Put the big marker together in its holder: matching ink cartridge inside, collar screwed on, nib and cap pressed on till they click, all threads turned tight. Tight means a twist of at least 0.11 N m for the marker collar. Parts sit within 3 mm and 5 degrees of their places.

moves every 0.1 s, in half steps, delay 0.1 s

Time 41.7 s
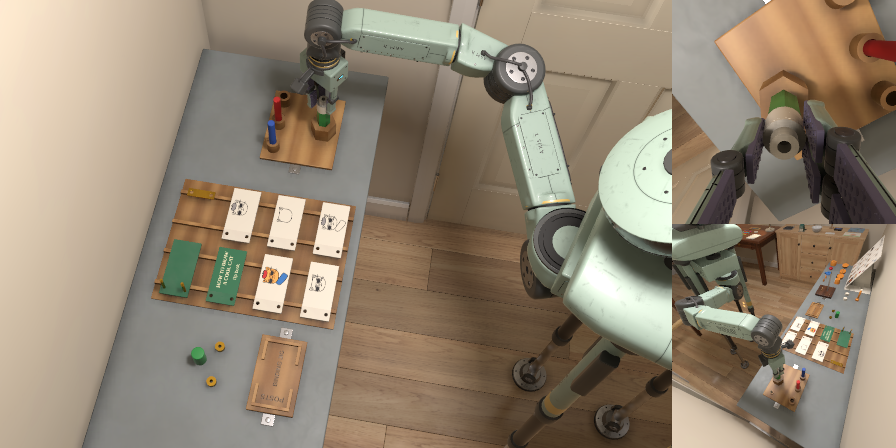C564 R498866495500600500449500586027e586818478

R500502500500610500500
R500502500500608500500e501492497
R500502500500608500500e500500500
R500502500500610500500
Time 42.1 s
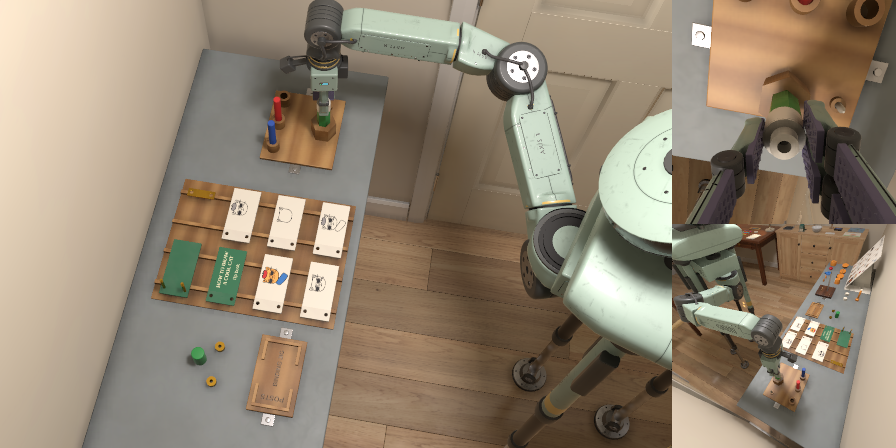C564 R498866495500600500519500598027e586815478

R500502500500608500500e501506502
R500502500500602500500
R500504500500568500500
hold
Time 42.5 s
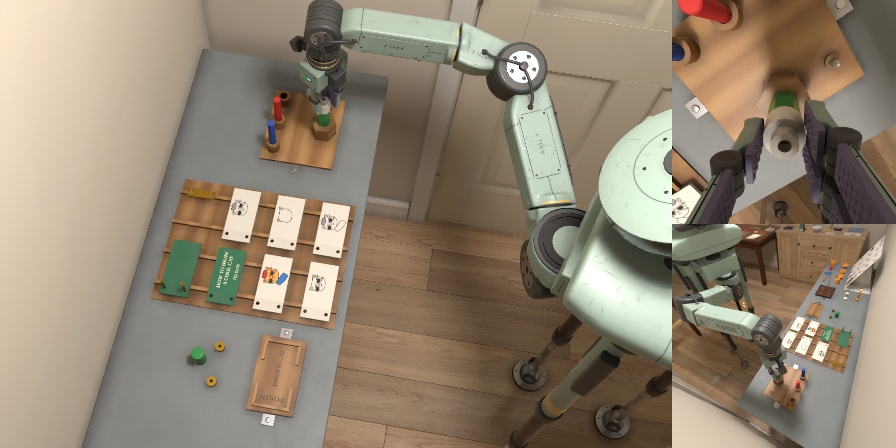C564 R498866495500600500576500565028e586815477

R500504500500506500500
hold
hold
R500504500500502500512
hold
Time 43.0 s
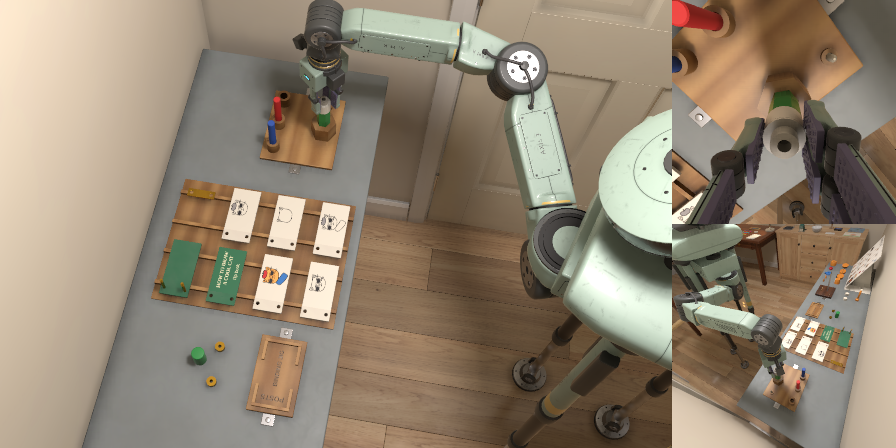C564 R498866495500600501577500564027e586815477

hold
hold
hold
hold
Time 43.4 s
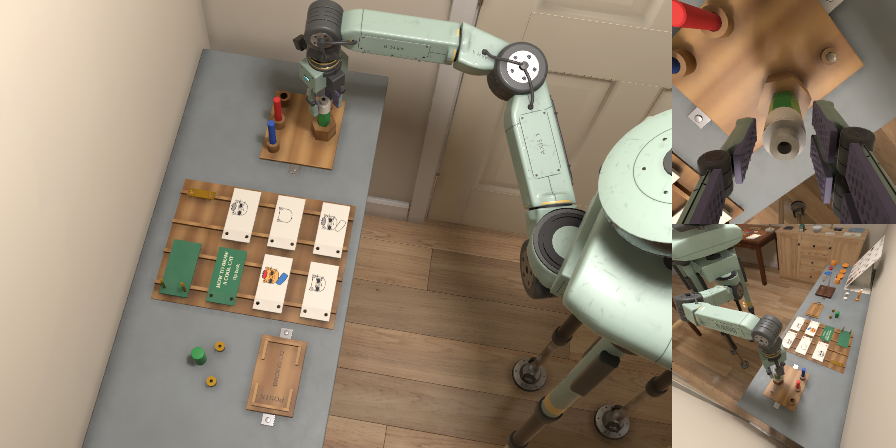C564 R498866495500600501578500563039e586815477

R498482501500498500481
R499464503502496504500
R503454514507488510500e519496502
R505456529511478514500e530514512
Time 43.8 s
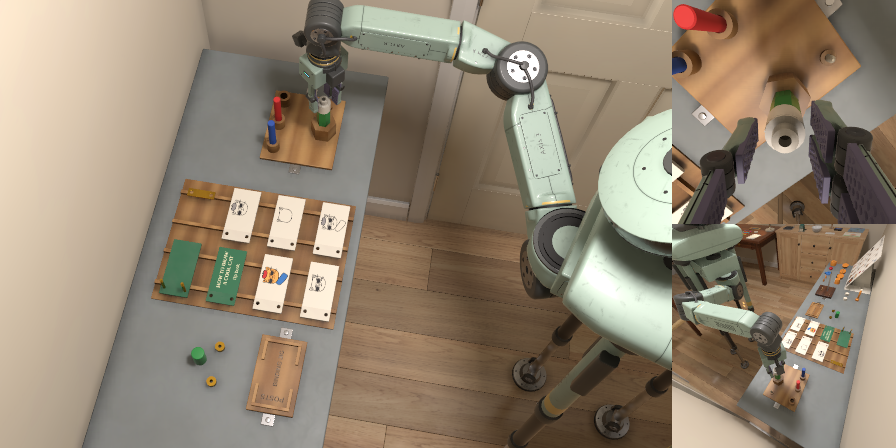C564 R498861496498600502576501565030e588814477

R508474545513476518500e541520516
R509498556516476519500
R508520554516476519500
R506538544514476520500
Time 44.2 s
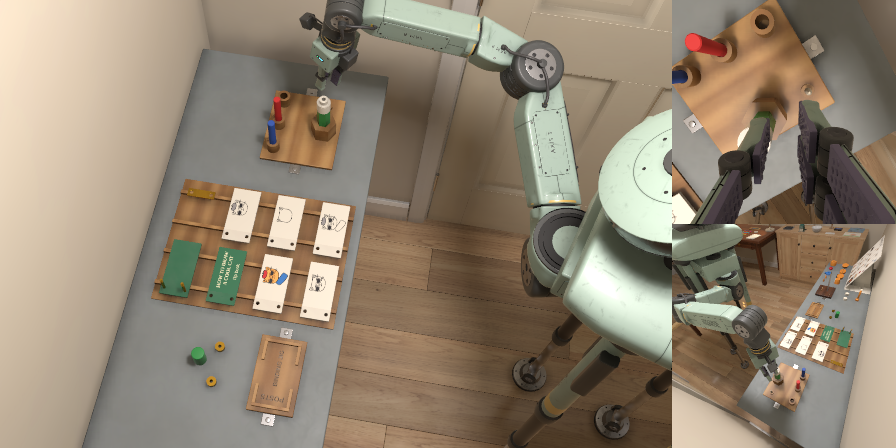C564 R500857506483598511563502578020e598818480

R505552529514476520500
R503560516516476519500
R500562504512480516500
R498558501508486512500
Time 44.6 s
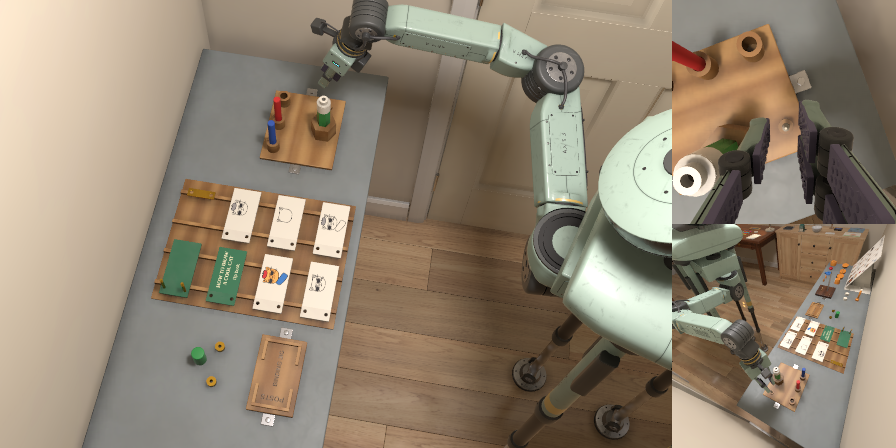C564 R501869512467593517547501588020e609828484

R500546500504492505500
R500534500
R500518500
R500506500
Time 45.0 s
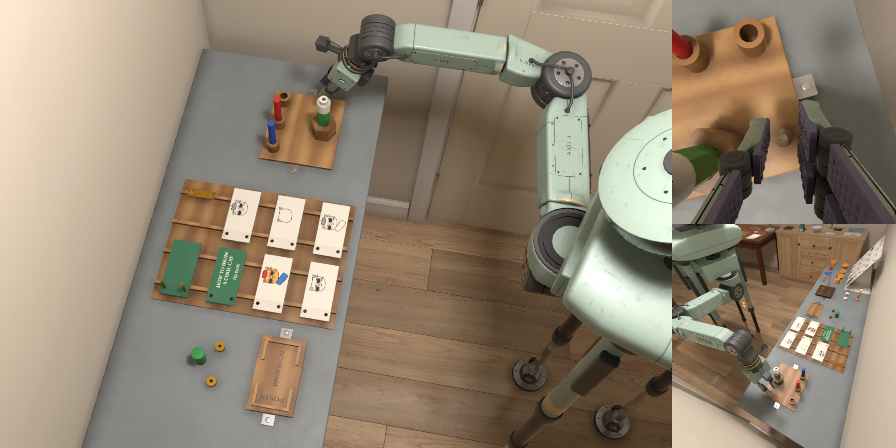C564 R500878512463591518543500590020e611832485

hold
hold
R500510500
R500522500
R500530500
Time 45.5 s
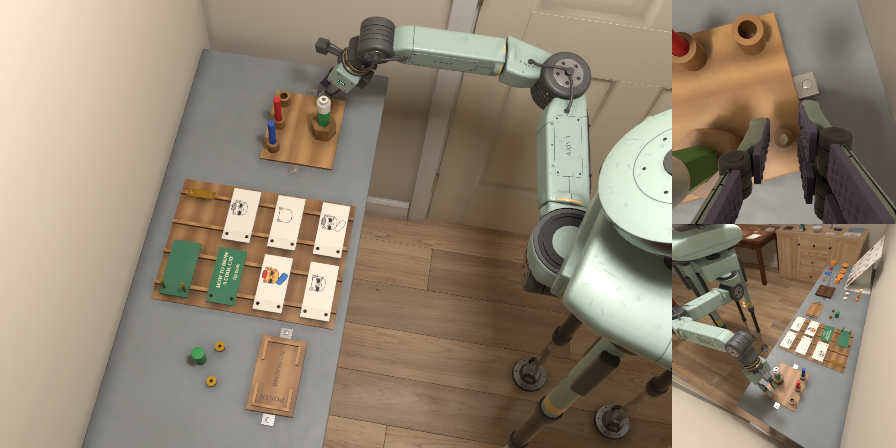C564 R500880512463591518543500590020e612833485

R500530500
R500524500
R500518500
hold
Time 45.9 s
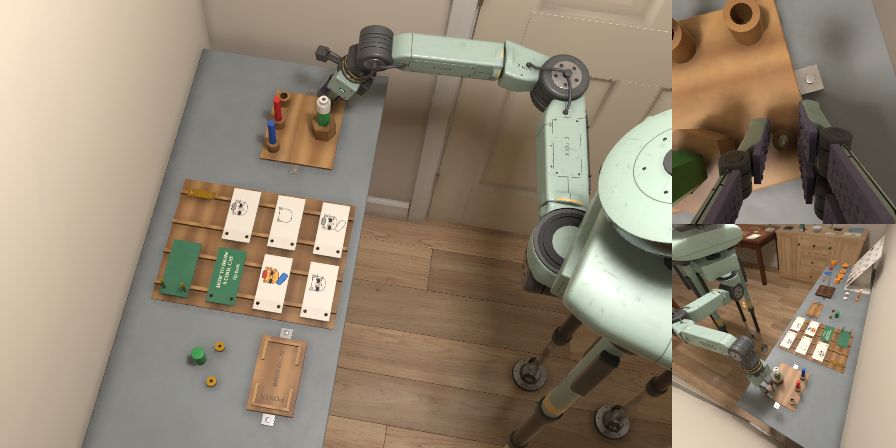C564 R500886512463591518543500590020e612836485

hold
hold
hold
R500500500500500500480
hold
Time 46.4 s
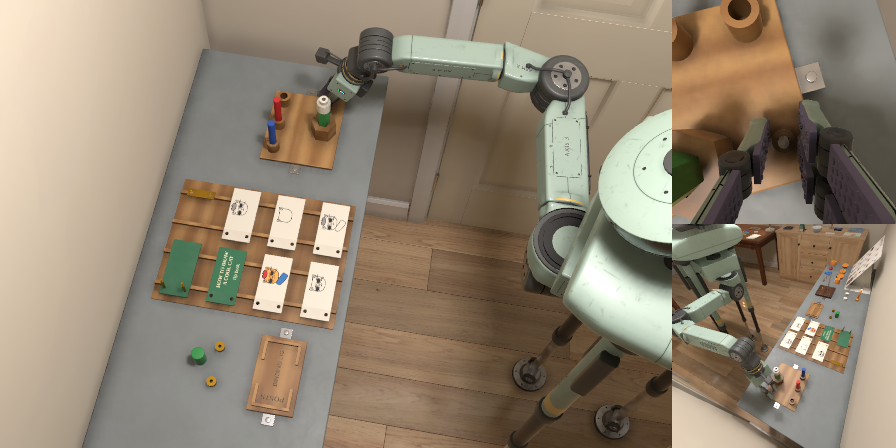C564 R500886512463591518543500590019e612836485

hold
hold
hold
hold
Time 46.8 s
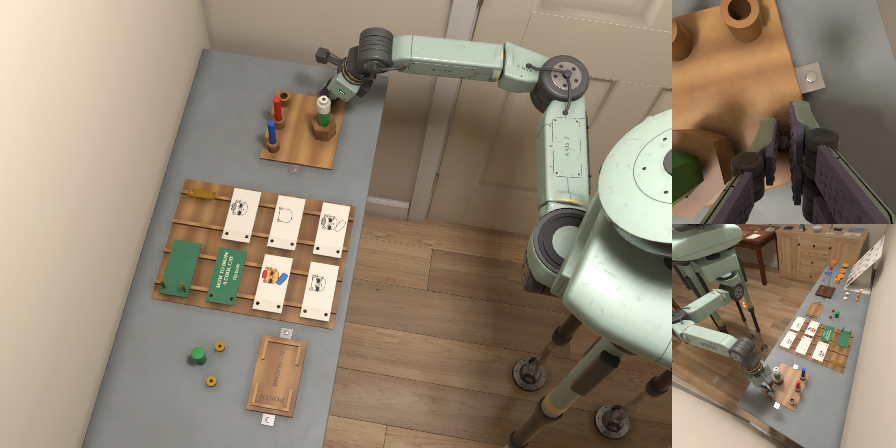C564 R500886512463591518543500590007e612836485

hold
hold
R500498500
R500484500
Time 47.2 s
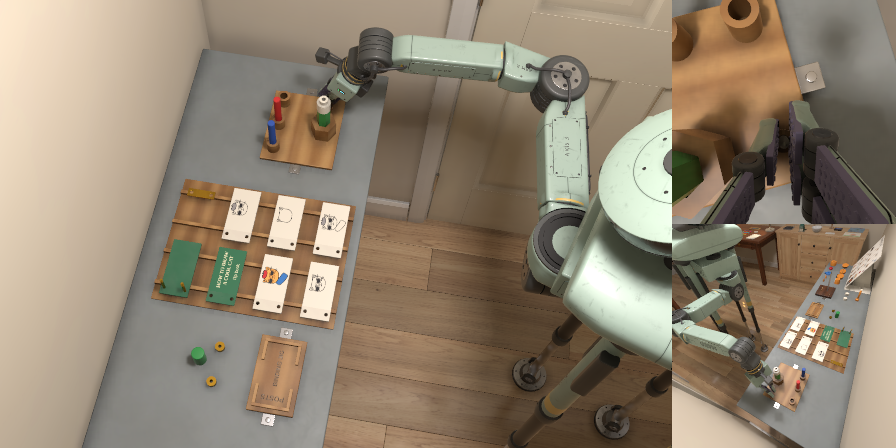C564 R500886512463591518543500590007e612836485

R500466500
R500444500
R499424498
R498416492
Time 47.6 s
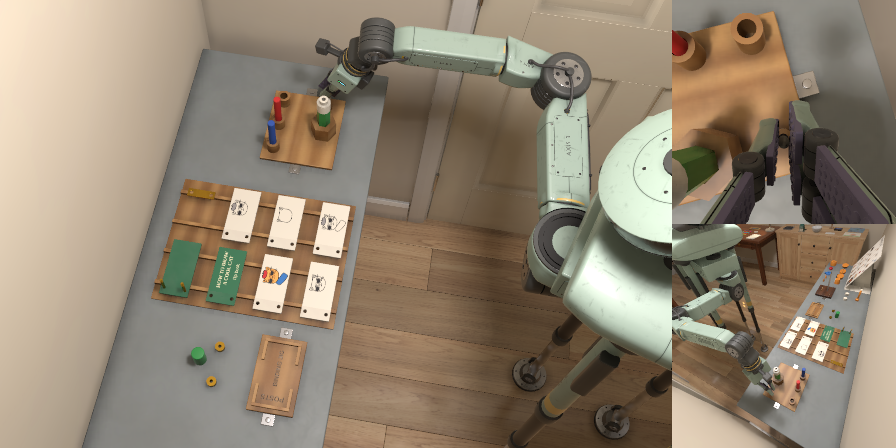C564 R500872511463591518543500590007e611831484

R498412483
R495420467
R490430452
R489446445
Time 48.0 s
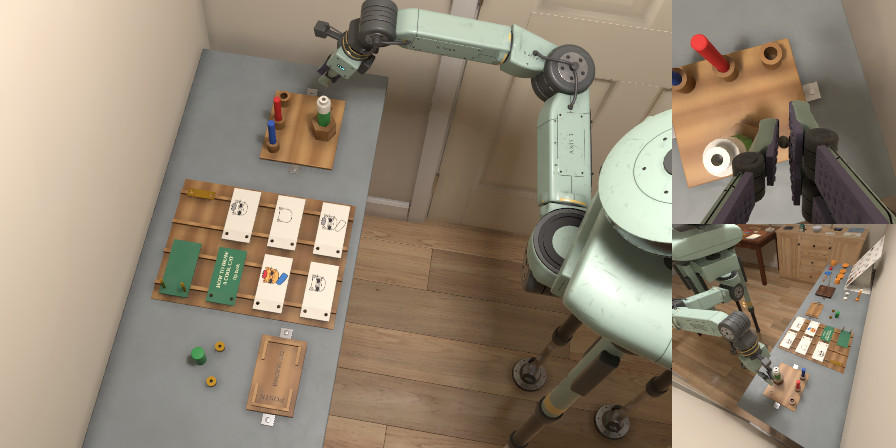C564 R499857504463591518543500590007e609821482

R490464447
R493488463
R496504478
hold
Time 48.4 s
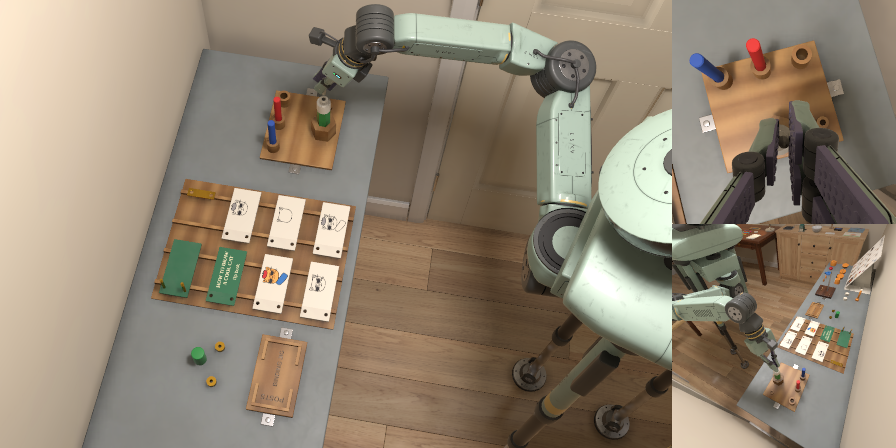C564 R498853496463591518543499590007e608817480

hold
hold
R500508500
R500514500
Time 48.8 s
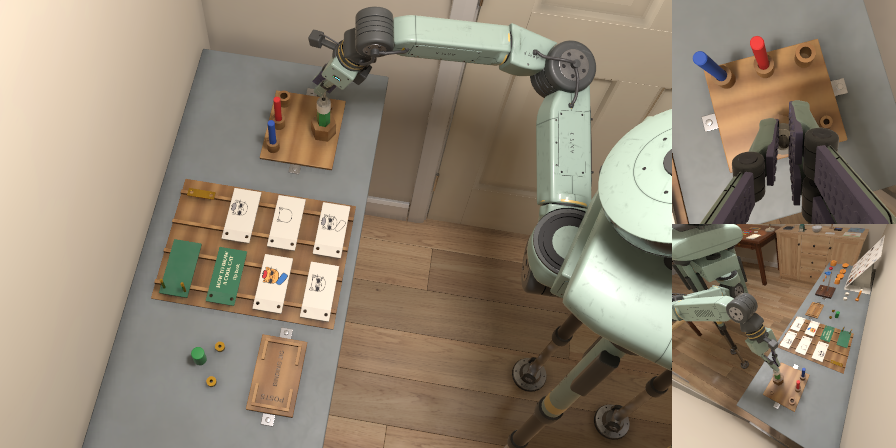C564 R498853496463591518543500590007e608818480

R500512500
R500508500
R500506500
R500506500
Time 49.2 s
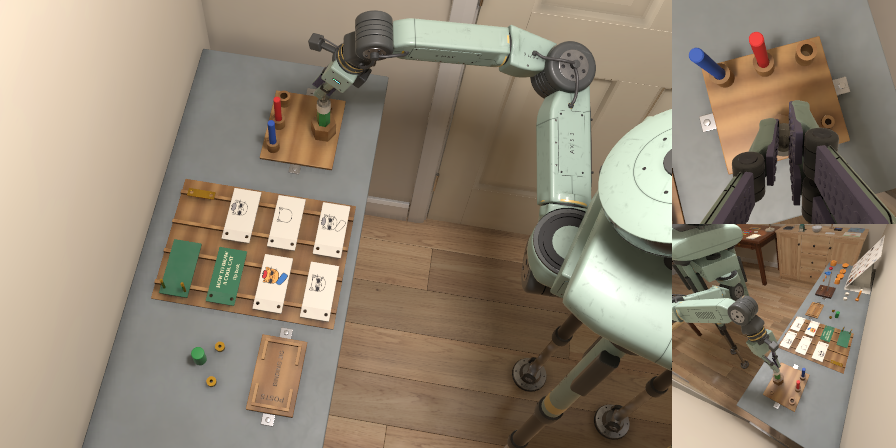C564 R498856496463591518543500590007e609819481

hold
hold
R500500500
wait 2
R500506500
R500512500
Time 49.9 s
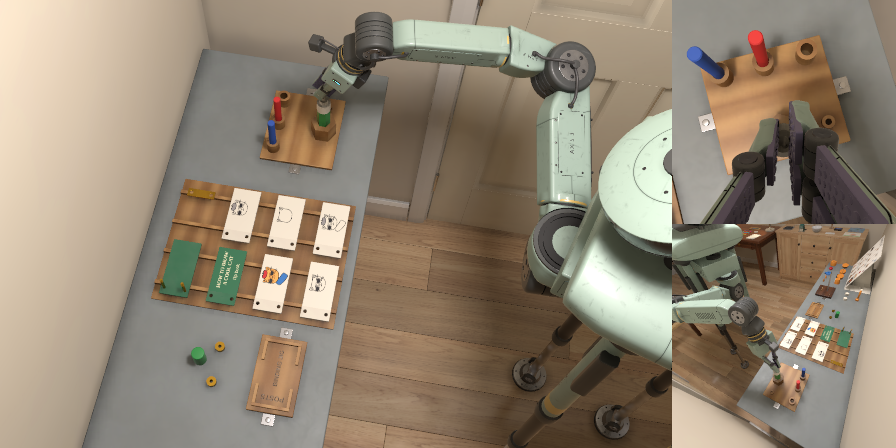C564 R498857496463591518543500590007e609819481

R500516500
R500514500
R500518500
R500520500
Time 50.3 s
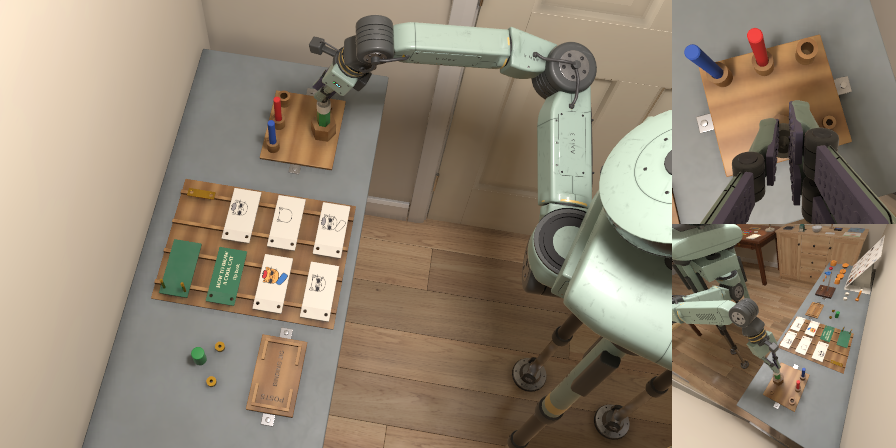C564 R498858495462591518543499590007e609820481

hold
hold
R499512503
R499506503
R498500501
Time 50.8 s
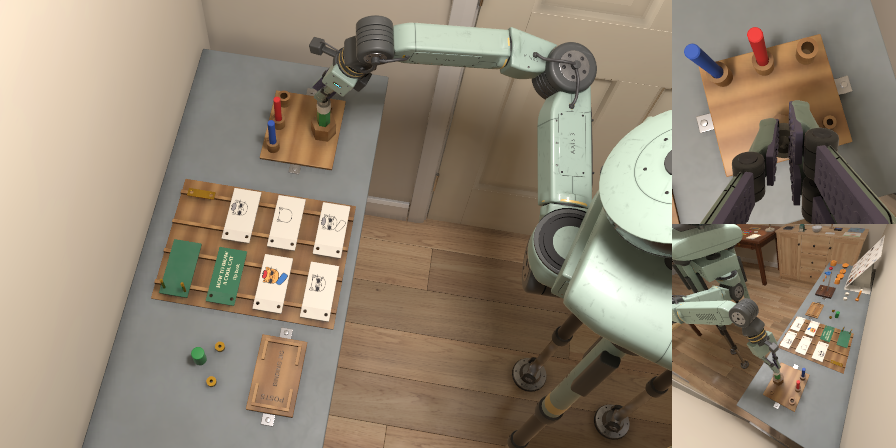C564 R498858496463591518543500590007e609820481

R500494500
hold
R500494500
hold
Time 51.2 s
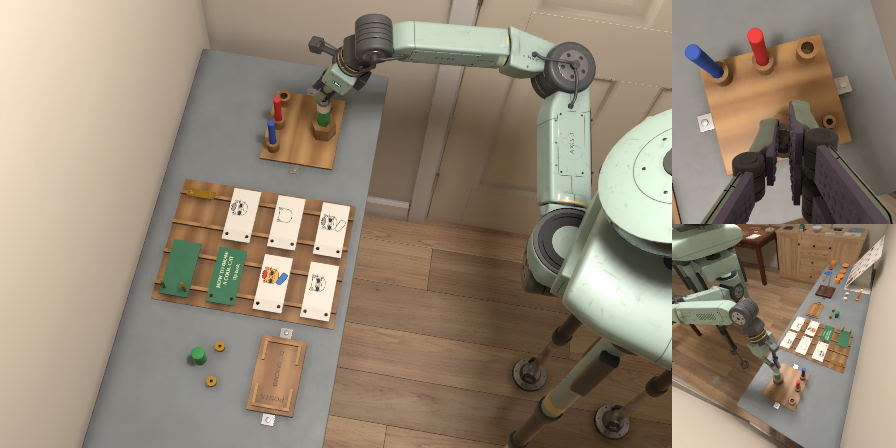C564 R498857496463591518543500590007e609819481

hold
R500502500
R500506500
hold
hold
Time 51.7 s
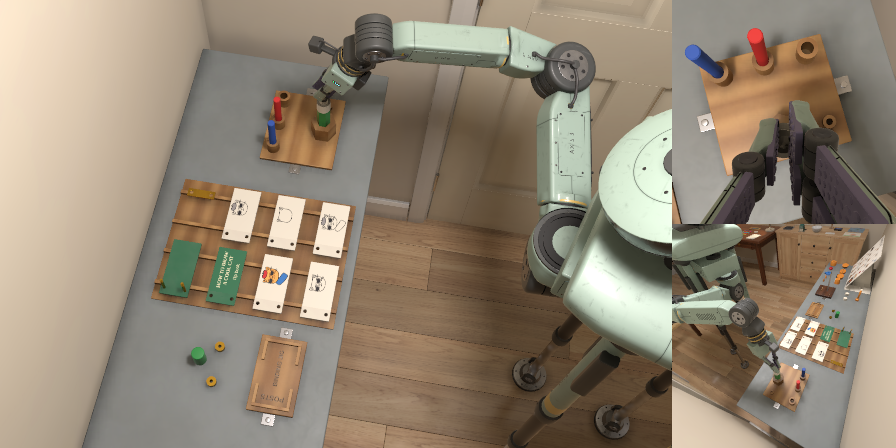C564 R497858496463591518543500590007e609820481

hold
R500502500500500500519
hold
hold
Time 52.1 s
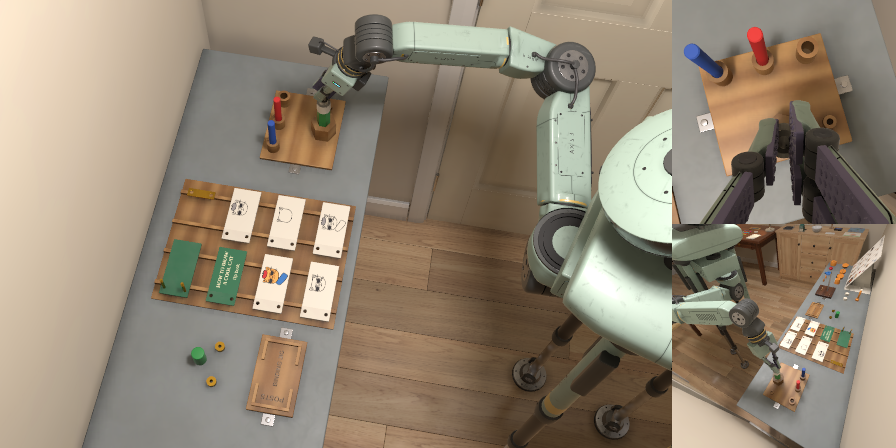C564 R498858496463591518543500590016e609820481

hold
hold
hold
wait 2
R500478500500498500512
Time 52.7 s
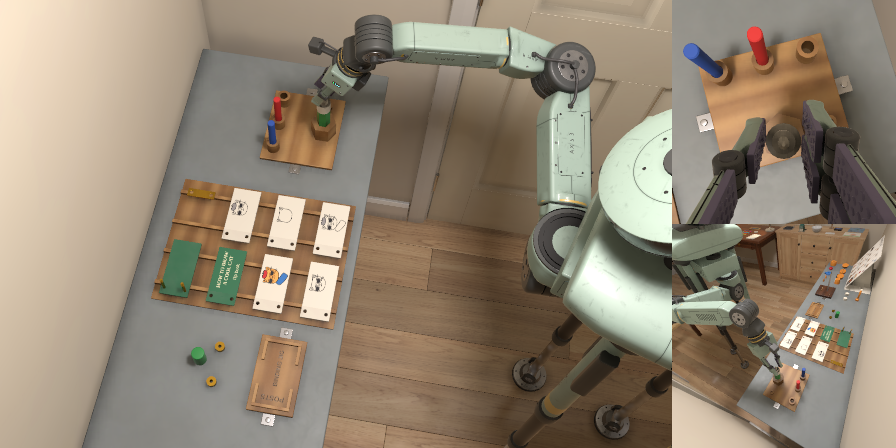C564 R498858496463591518543500590026e609820481

R496456493500496500500
R485450465500492500500
R470462434500488500500e467500501
R461486415500488500500e457520508
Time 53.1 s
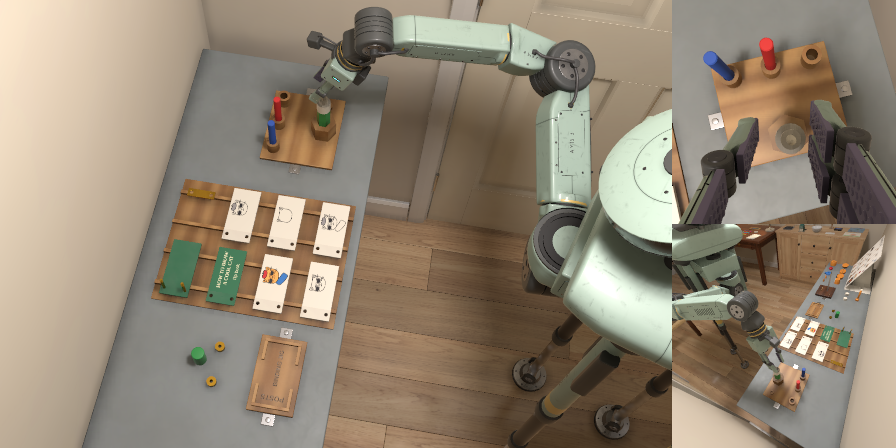C564 R495849490462591516539500592038e605817480

R459512407500488500500e455516504
R457522403500486500500
R455524399500484500500
R456524401500486500500
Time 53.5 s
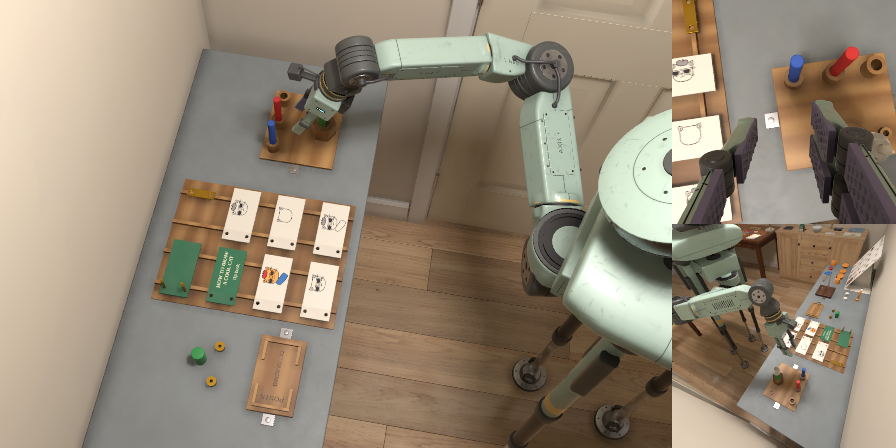C564 R486851469461591512529500596038e594819480

R458524400498486501500
R457522403499486503500
R456522401499486503500
R456524401500486500500
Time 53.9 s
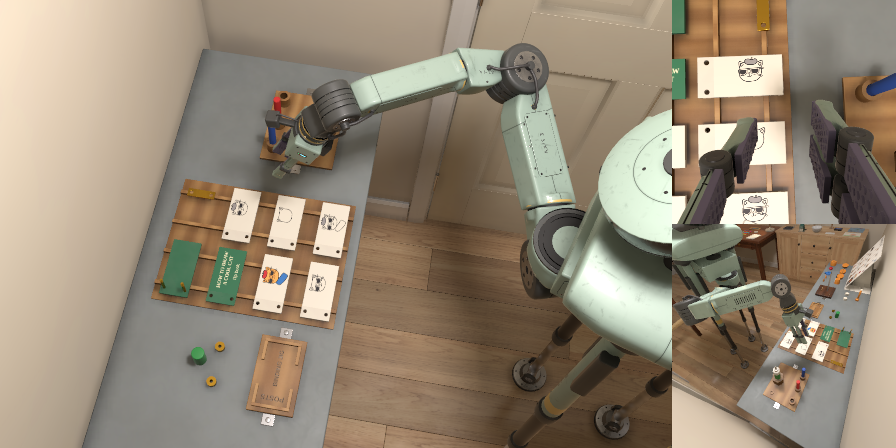C564 R476857448459591508519500598038e581818477

R455524399500484500500
R456522401498484501500
R457522403498486501500
R458524400500486500500
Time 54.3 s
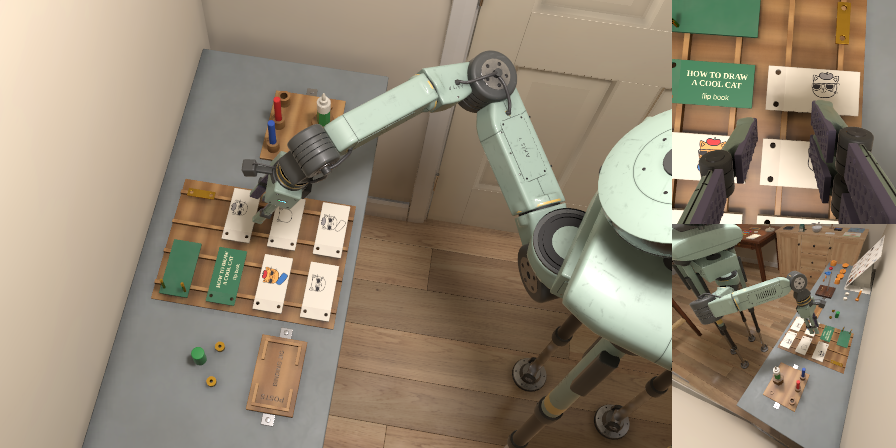C564 R466862426458591503508500600038e565818471

R458522400501486502500
R457522403499486503500
R456522401498486501500
R457522403500486500500
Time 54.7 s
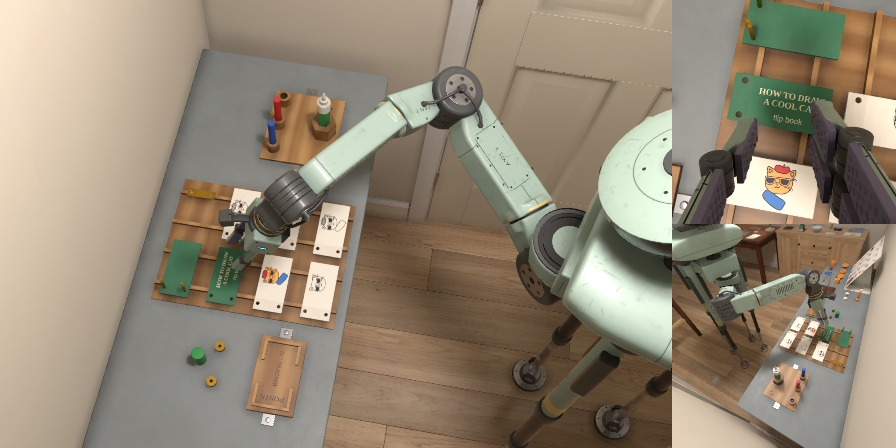C564 R457867404458591499497500600038e550819461

R458522400500486500500
R456522401499486503500
R457522403499486503500
R461520410499486503500
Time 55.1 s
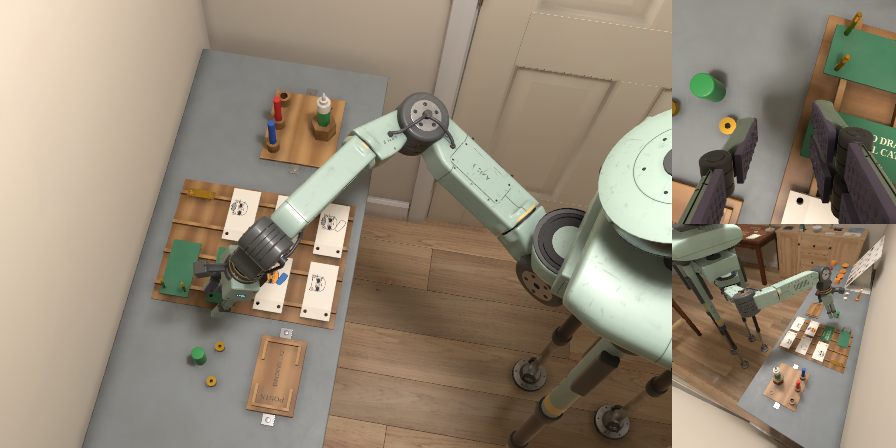C564 R447872382459591495486500599038e535822447

R465520419499488503500
R476518447500492500500
R486516471500496500500
R493510490
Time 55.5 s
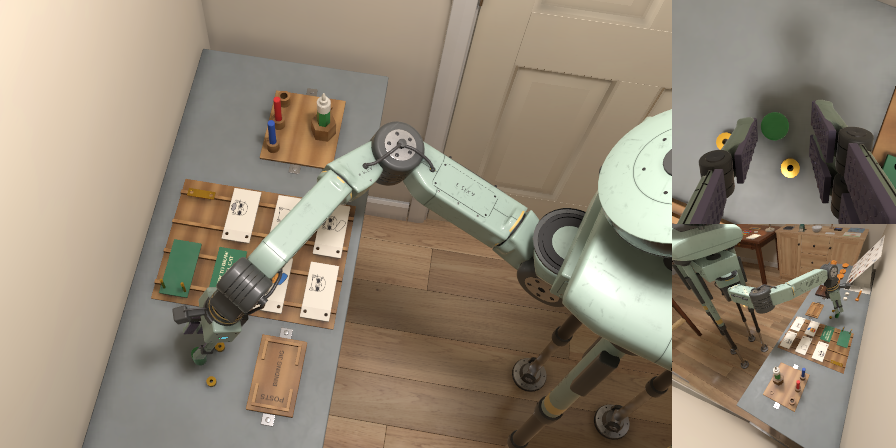C564 R441876367459591492479500598038e528825437

hold
R500500500
hold
hold
hold
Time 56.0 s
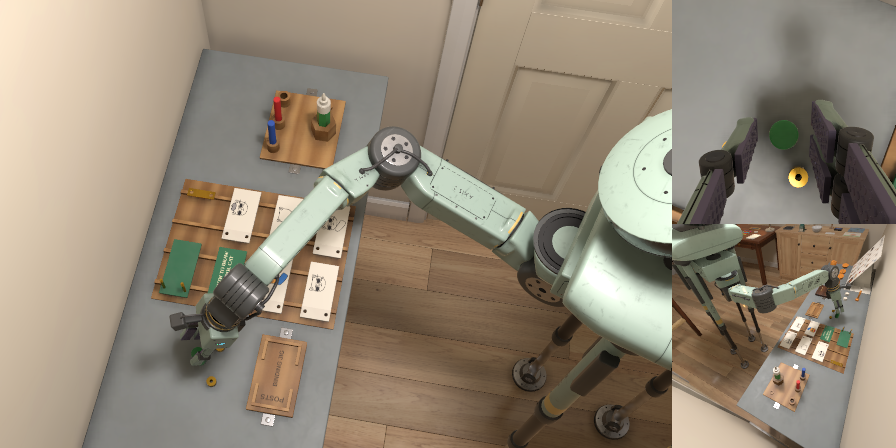C564 R440877366459591491479500598038e528826437

R500516500
R500532500
R500544500
R500546500
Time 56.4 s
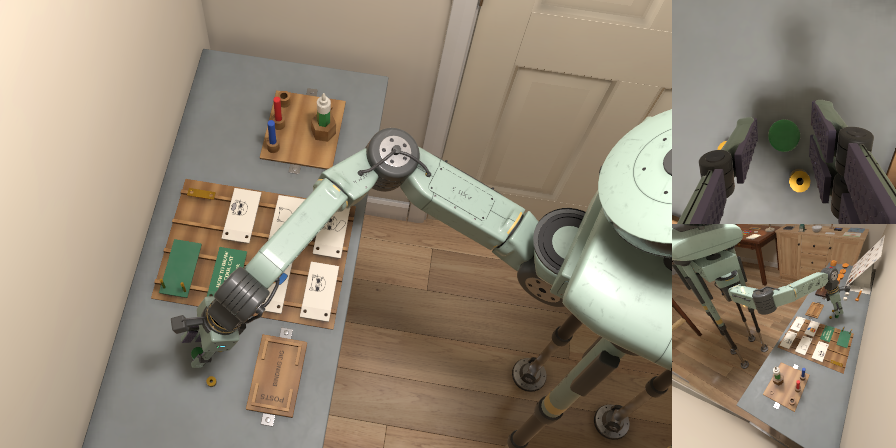C564 R440883366459591491479500598038e527828438

R500538500
R501526502
R500512500
hold
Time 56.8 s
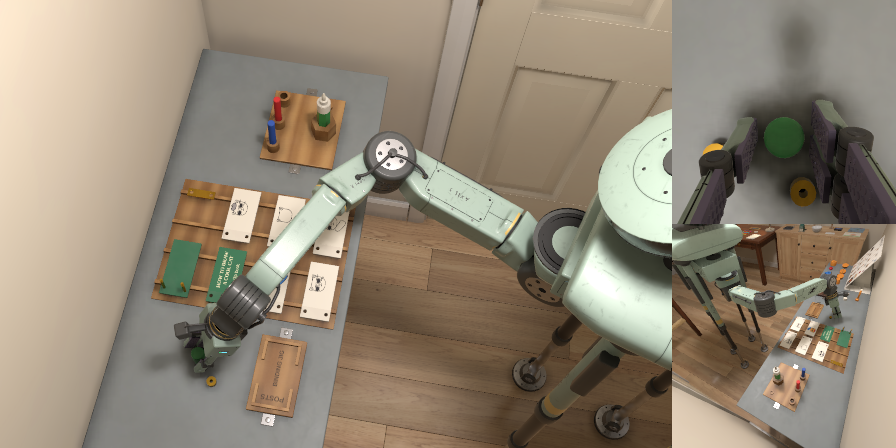C564 R440889366459591491479500598038e527831438

hold
hold
R500500500500500500462
hold
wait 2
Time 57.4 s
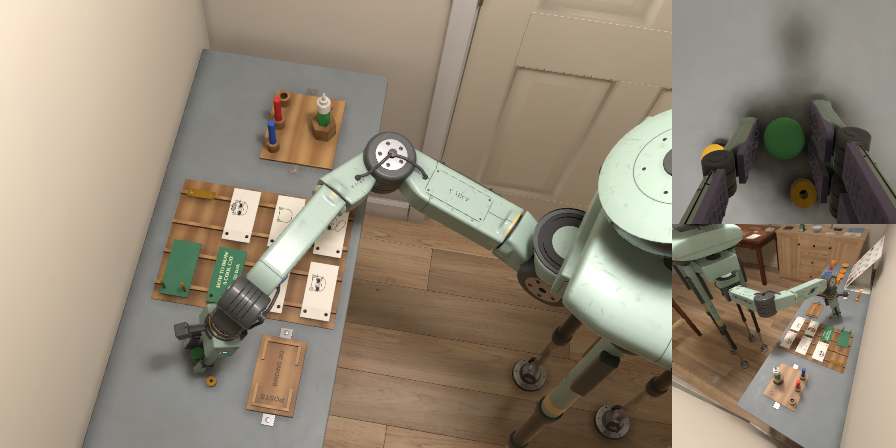C564 R440889366459591491479500598029e527831438

hold
hold
hold
hold
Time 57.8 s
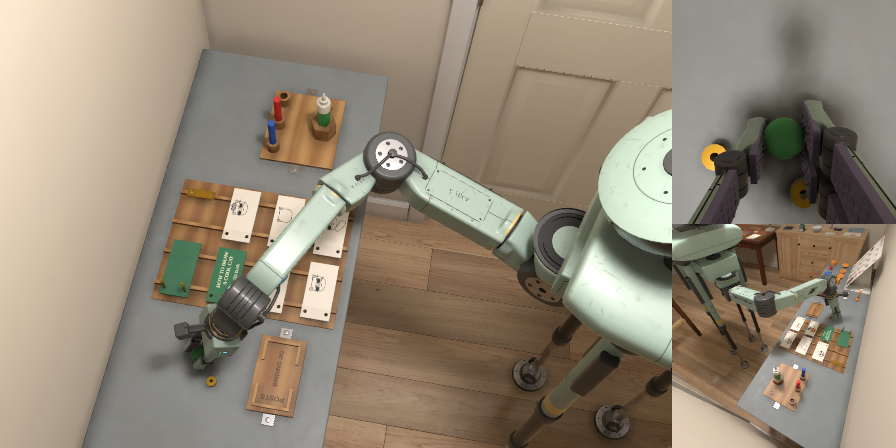C564 R440889366459591491479500598023e527831438

R500490500
R500470500
R506452513500502500500
R516444537500506500500
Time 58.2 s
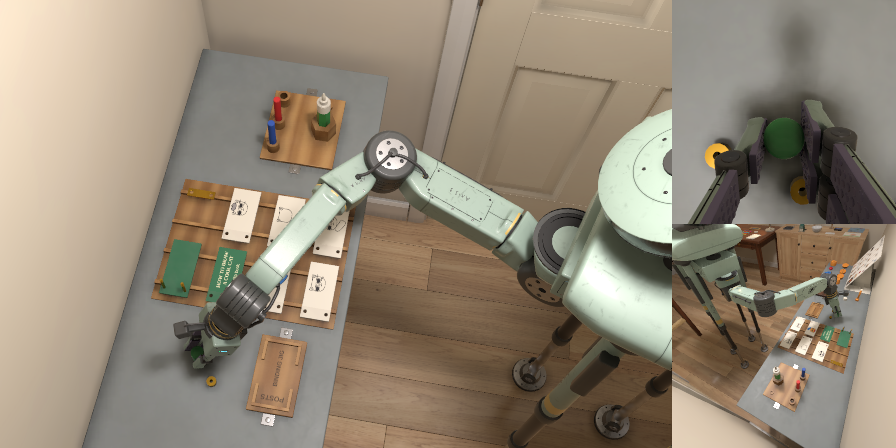C564 R440885366459591491479500598023e528828439

R526448563500508500500e534480546
R537458580500510500500e544482559
R540470587499512498500
R542472591499514498500
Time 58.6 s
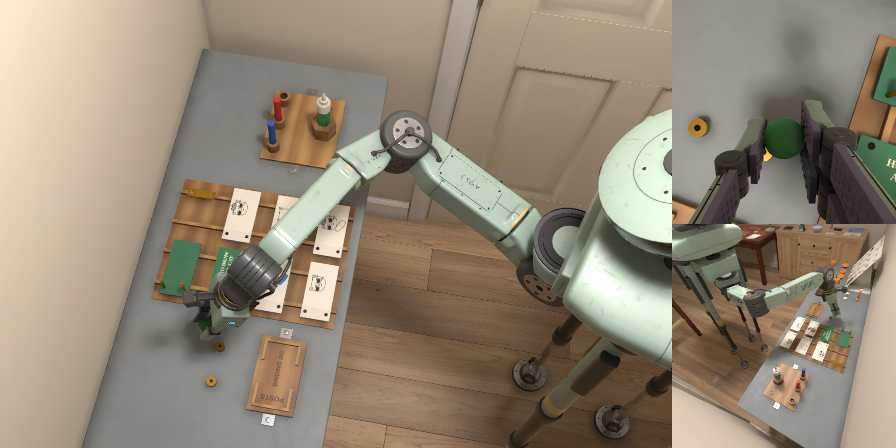C564 R447875381458590494486500599023e538824451

R542472595502514499500
R540472592502512499500
R541472593499514498500
R540472592499514498500
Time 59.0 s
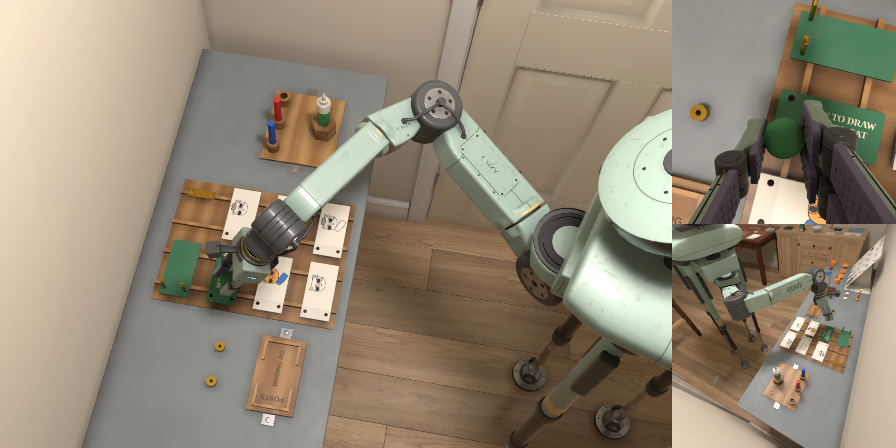C564 R456868401457590498496500600023e552820463

R541472593501514497500
R542472591501512497500
R539472590500512500500
R541470593500514500500
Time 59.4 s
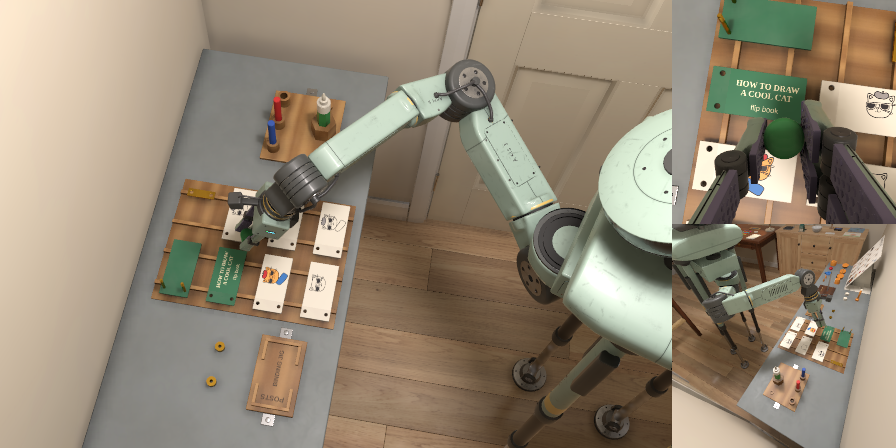C564 R465862421458591502506500600023e567818472

R543470593500514500500
R541470593502512499500
R540472592501512497500
R539472590499514498500
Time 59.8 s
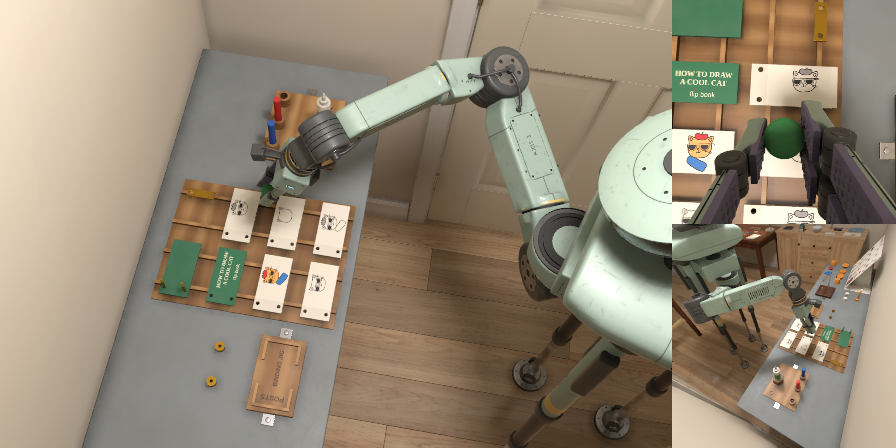C564 R475855442458590507515500599023e582817477

R540472592500514500500
R541470593500514500500
R540472592502514499500
R540472592502512499500
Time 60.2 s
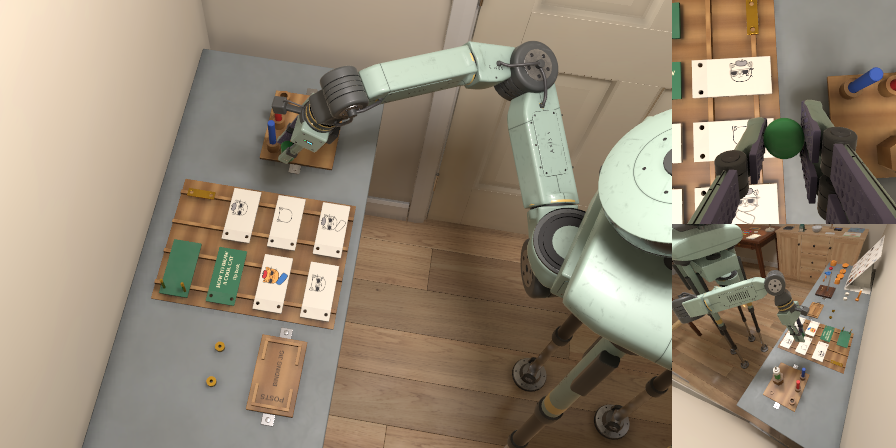C564 R485848465459591511527500596023e594816479

R541470589500512500500
R543470593500514500500
R540480592502514499500e533508504
R538498588502514499500e532516507
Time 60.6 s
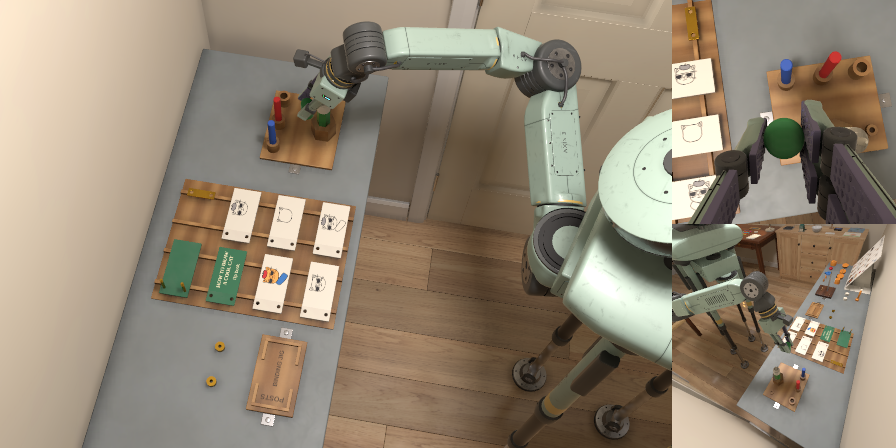C564 R493842482460591514535500594023e603817480

R531526572500512500500e530520507
R517556539500508500500
R505566515502506499500
R502552504
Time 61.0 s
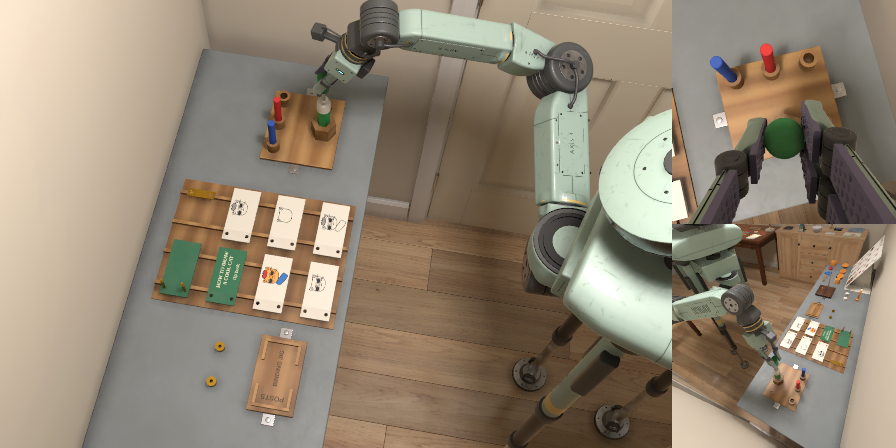C564 R499850495462591518542500591023e609822482

R502530499
hold
hold
hold
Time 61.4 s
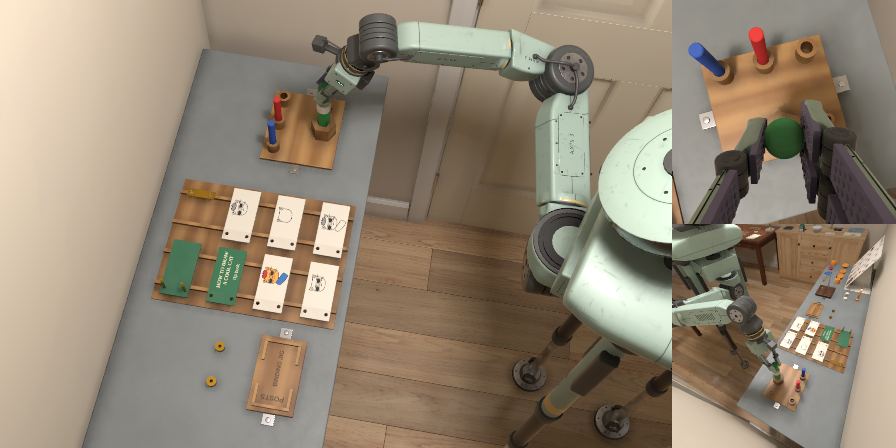C564 R499856495462591518543500590023e609824482

hold
R500500500499500503500
R500502500498500505500
R500504500
R500506500
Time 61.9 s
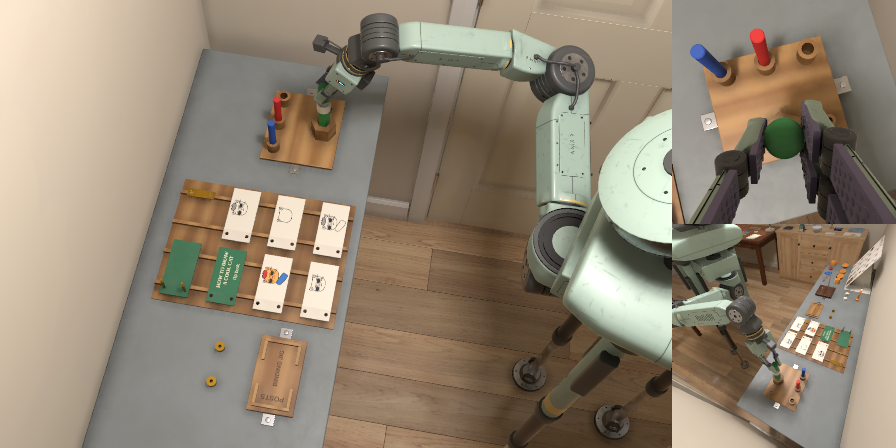C564 R499856495460590518543501590023e610825483

R500506500
R500506500
hold
hold
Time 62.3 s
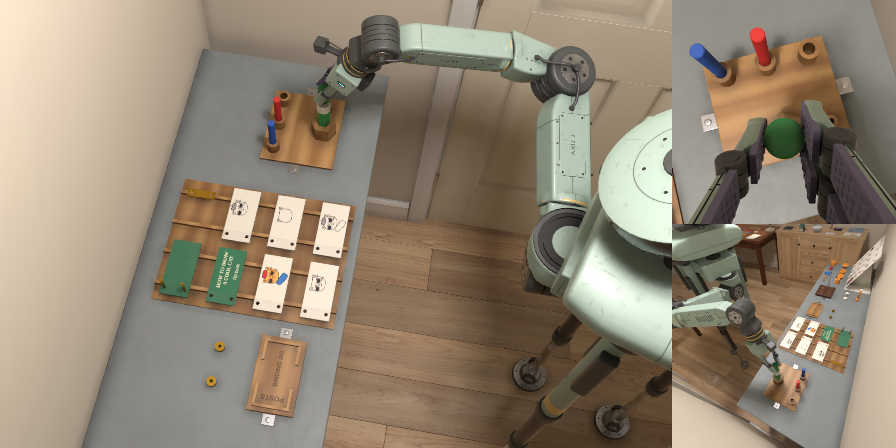C564 R499857495460590518543501590023e611825483

hold
R500506500501500497500
R498514501
R498516501501500497500
R500512500
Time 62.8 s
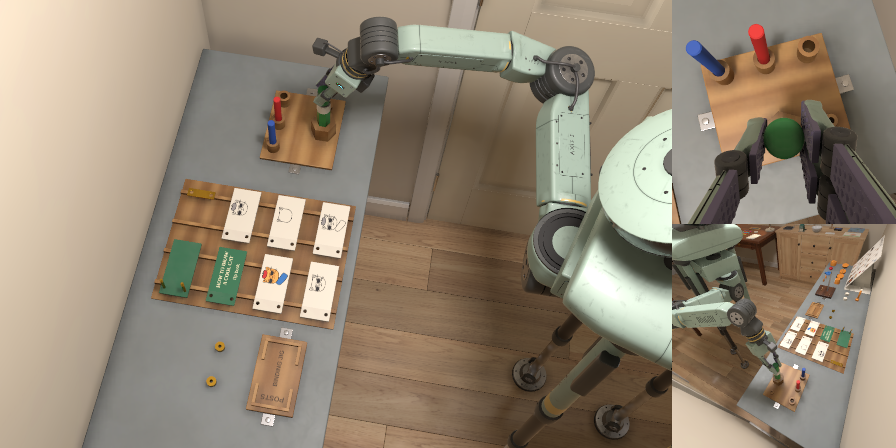C564 R498859495461590518543500590023e610826483

R500514500
R500516500
hold
hold
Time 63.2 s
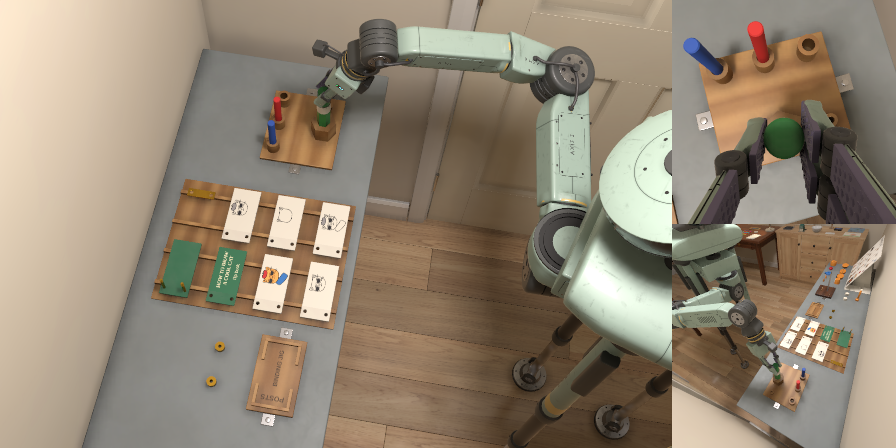C564 R499859495461590519543500590023e610826483

R498510501
R498504501
R498500501
R500494500
R500494500
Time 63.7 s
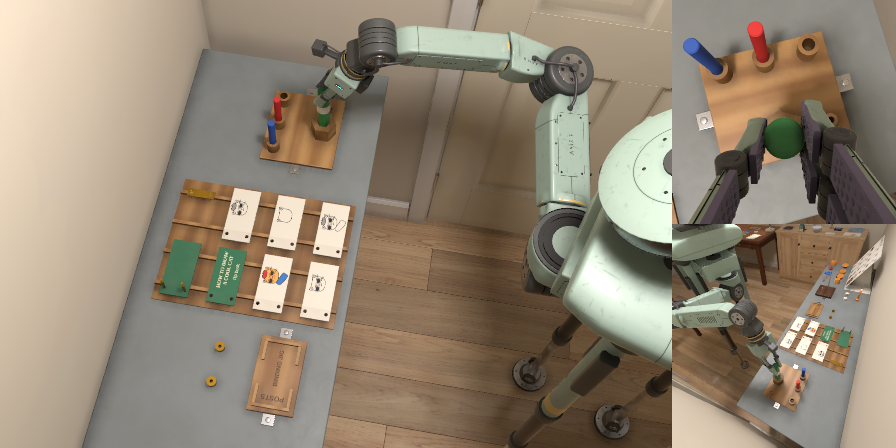C564 R499859495462591518543500590023e610825483

hold
hold
R500504500
R500506500
R500506500
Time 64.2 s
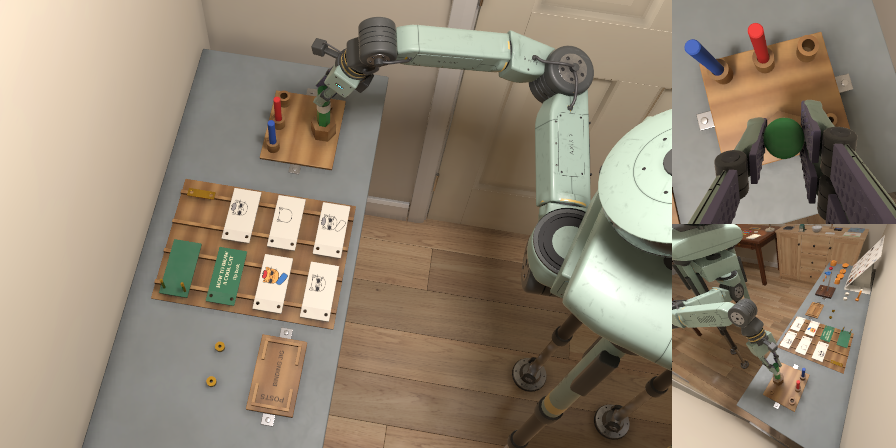C564 R499859495462591518543500590023e610825483

hold
hold
R500502500500500500521
hold
hold
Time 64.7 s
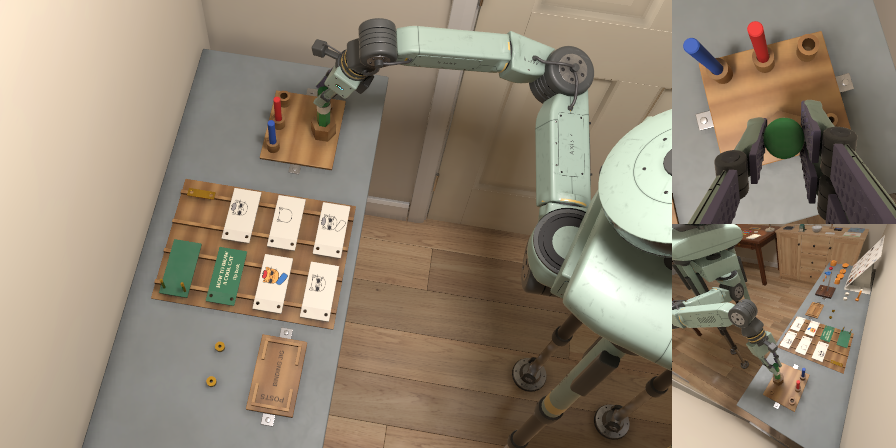C564 R499859495462591518543500590026e610825483

hold
hold
hold
R500490500
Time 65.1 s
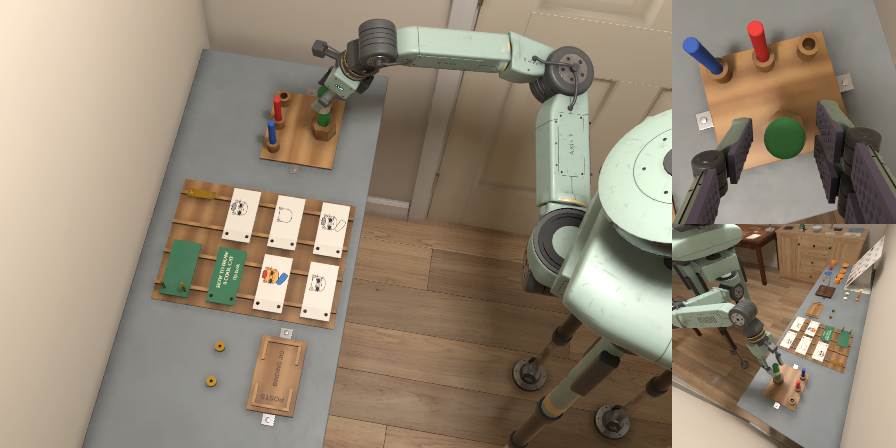C564 R499859495462591518543500590044e610825483

R500472500
R505450497
R516428492
R534430483
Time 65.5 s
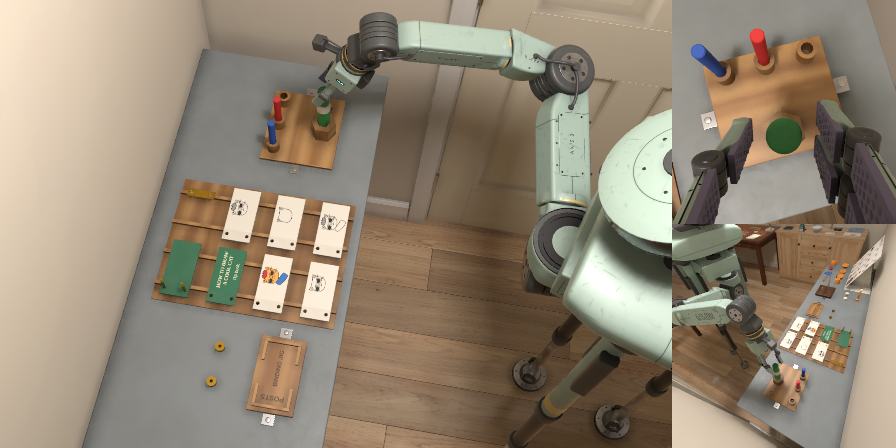C564 R499851495462591518543500590044e610821481

R552452475
R557476475
R543490479
R525498488
